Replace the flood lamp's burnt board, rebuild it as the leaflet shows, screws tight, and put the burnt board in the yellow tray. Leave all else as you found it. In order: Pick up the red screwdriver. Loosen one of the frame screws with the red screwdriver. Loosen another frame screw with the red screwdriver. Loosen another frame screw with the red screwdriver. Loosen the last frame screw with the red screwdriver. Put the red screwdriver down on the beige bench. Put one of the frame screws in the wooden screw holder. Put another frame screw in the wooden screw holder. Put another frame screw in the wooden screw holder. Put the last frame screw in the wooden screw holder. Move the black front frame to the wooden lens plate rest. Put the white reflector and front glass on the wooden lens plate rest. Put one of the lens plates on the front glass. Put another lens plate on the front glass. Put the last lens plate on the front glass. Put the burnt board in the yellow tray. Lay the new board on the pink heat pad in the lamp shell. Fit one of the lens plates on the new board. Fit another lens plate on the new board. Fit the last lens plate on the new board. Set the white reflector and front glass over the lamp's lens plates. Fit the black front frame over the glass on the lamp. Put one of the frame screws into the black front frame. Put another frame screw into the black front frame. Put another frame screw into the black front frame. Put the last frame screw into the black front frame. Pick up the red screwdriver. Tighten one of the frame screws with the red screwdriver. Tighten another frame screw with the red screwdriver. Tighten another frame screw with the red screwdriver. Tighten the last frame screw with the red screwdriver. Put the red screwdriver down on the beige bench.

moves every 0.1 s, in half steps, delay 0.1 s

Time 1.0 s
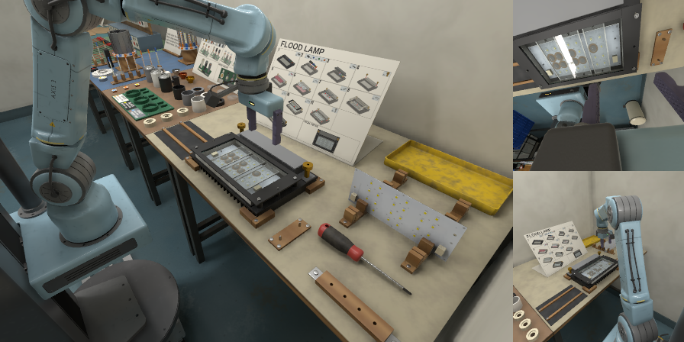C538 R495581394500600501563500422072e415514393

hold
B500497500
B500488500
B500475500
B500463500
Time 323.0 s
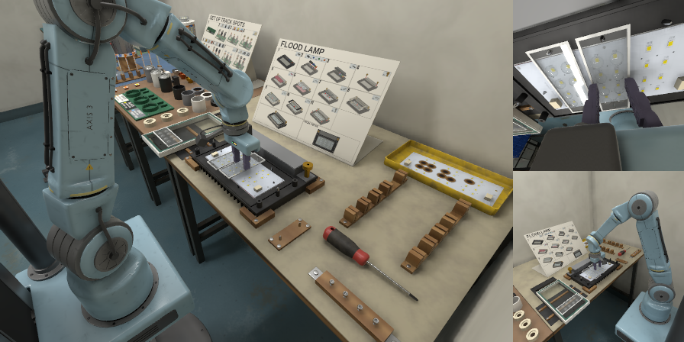C538 R482614408500600500562500422035e437512365

R502504501
hold
hold
R500506500
R500512500
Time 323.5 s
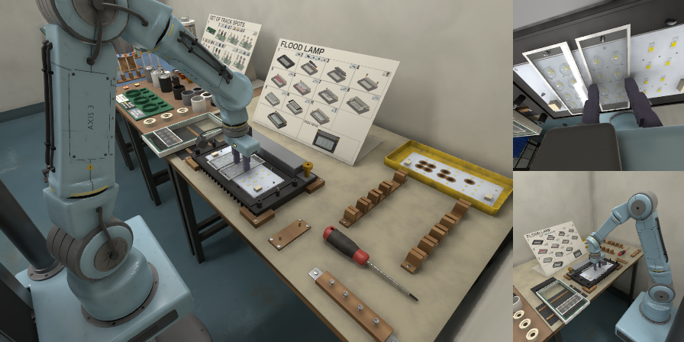C538 R482615408500600500562500422035e437512366

R500516500
R500518500
R502512501
R502506501
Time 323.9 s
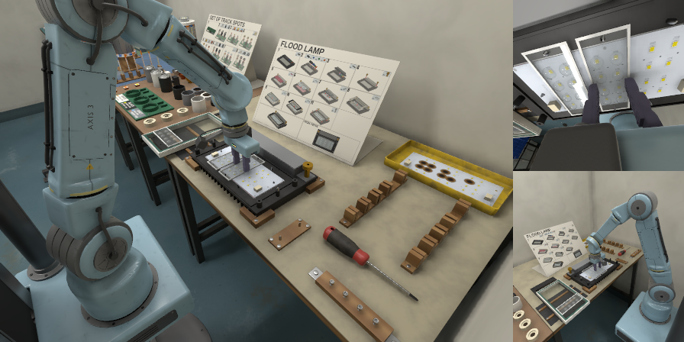C538 R482615408500600500562500422035e437512366

R502500501
R502496501
R502494501
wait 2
R502496501500500500510
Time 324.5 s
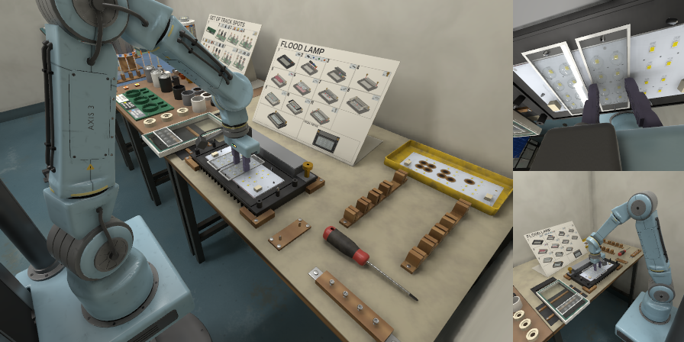C538 R482615408500600500562500422035e437512366

R502498501500500500508
hold
hold
hold
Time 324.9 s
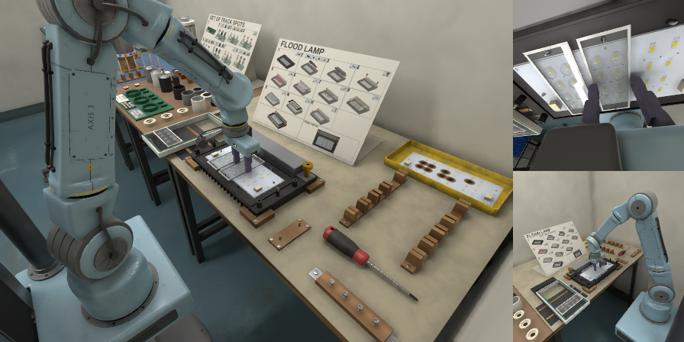C538 R482615408499600500562501422043e437512366

R500500500
R499494502
R493486506498496499500
R481480512500486500500
R465476521500476500500
R443476532500460500500
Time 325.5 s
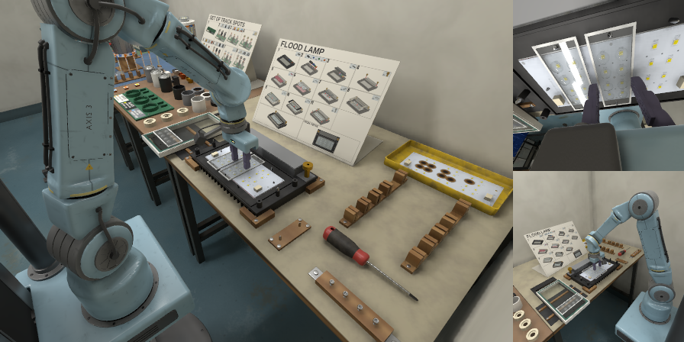C538 R480612410500600500566500425043e435511364

R421480546500446500500
R410484552500438500500
R408488553500436500500
R407490555500434500500
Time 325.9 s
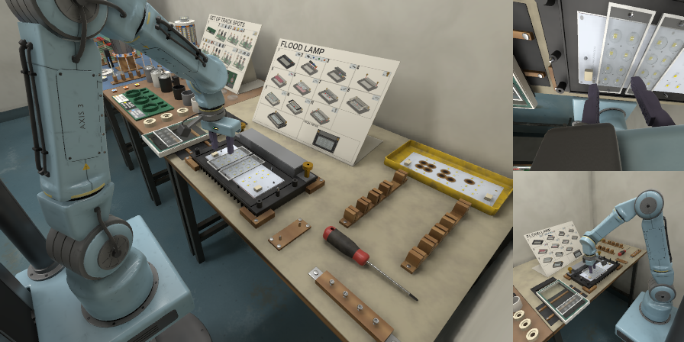C538 R465608419500600500589500454043e430510362

R408492553500434500500
R408494553499434502500
R408498554501436503500
R407502555502434501500e479508533
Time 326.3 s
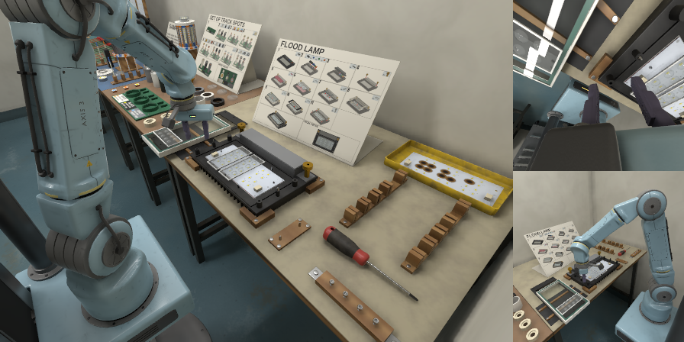C538 R444606430500600500600500503043e426510365

R410504552500436500500
R418508549500444500500
R435514538502454501500
R457516525502470501500
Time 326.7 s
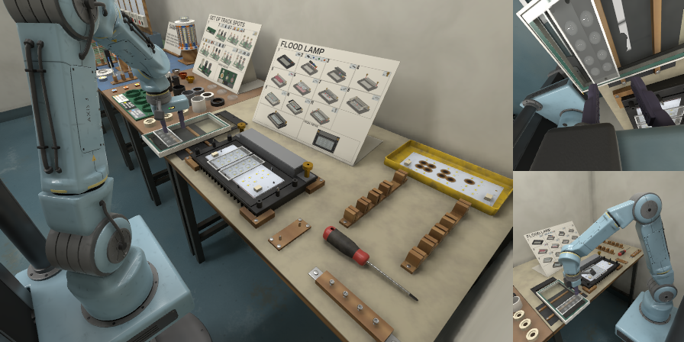C538 R425607442500600500587500549043e422512373

R476516514500484500500
R490510505
R497502501500498500500
hold
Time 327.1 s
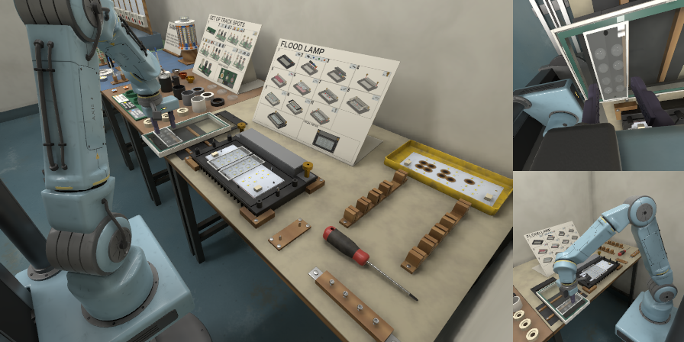C538 R418610445500600500578500562043e422514378

hold
R502508501
R502518501
R502526501499502502500
